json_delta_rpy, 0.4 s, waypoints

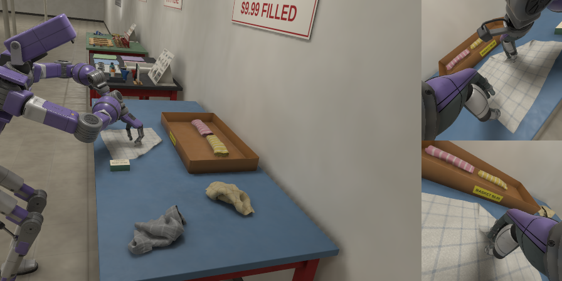R 588 -4 34, 0 6 -100, 91 -42 -2, 17, tips 15 31 124, 21 63 125, 4 63 125, -12 63 122. L 488 166 81, -11 -6 -99, -95 31 8, 35, tips 15 -22 124, 21 -71 126, 4 -71 125, -13 -72 122. Base. Camera 371 -1569 694, 35 86 -37, 94 -32 12

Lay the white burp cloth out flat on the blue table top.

{"right": {"position": {"x": -0.9, "y": -2.5, "z": 28.2}, "rotation": {"roll": 2.2, "pitch": 2.2, "yaw": 8.2}, "grip": 0.19, "thumb": {"thumb_x": 0.0, "thumb_y": -1.0, "thumb_z": 0.0}, "index": {"index_x": 0.0, "index_y": -0.1, "index_z": 0.0}, "middle": {"middle_x": 0.0, "middle_y": 0.6, "middle_z": 0.2}, "ring": {"ring_x": 0.0, "ring_y": 1.0, "ring_z": 0.0}}, "left": {"position": {"x": 0.0, "y": 0.1, "z": 0.0}, "thumb": {"thumb_x": 0.2, "thumb_y": -0.4, "thumb_z": 0.0}, "index": {"index_x": 0.0, "index_y": 0.4, "index_z": 0.0}, "middle": {"middle_x": 0.0, "middle_y": -0.1, "middle_z": 0.0}, "ring": {"ring_x": 0.0, "ring_y": 0.2, "ring_z": 0.0}}, "base": {"forward": 0.1, "left": 0.0, "turn_left": 0.0}}
